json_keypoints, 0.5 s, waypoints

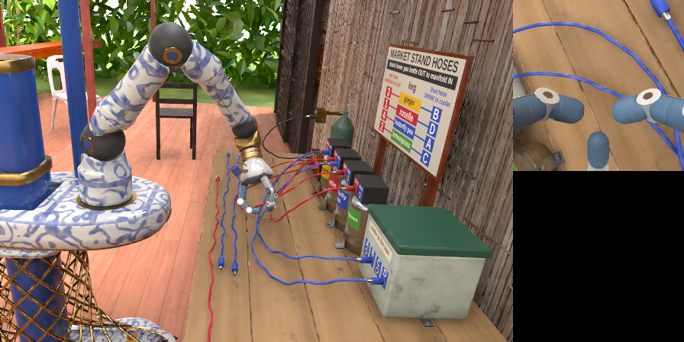R 505 -70 125, 27 -55 -79, -32 72 -61, 25, tips 0 -21 133, 18 10 133, -18 10 133. Base. Camera 404 -1018 606, 7 93 -36, 100 -4 7
{"arm": {"points": [472.8, -3.9, 219.7, 512.1, -86.3, 138.6, 497.7, -53.5, 111.0], "thumb": [0.0, -21.1, 132.8], "index": [17.7, 10.1, 132.6], "middle": [-17.7, 10.0, 132.7]}, "base": [0.0, 0.0, 0.000]}

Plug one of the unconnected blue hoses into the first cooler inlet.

{"arm": {"points": [431.3, -62.2, 143.6, 433.3, -153.9, 62.9, 432.9, -117.9, 34.9], "thumb": [0.0, -21.1, 133.4], "index": [18.2, 10.3, 132.9], "middle": [-17.9, 10.0, 133.0]}}
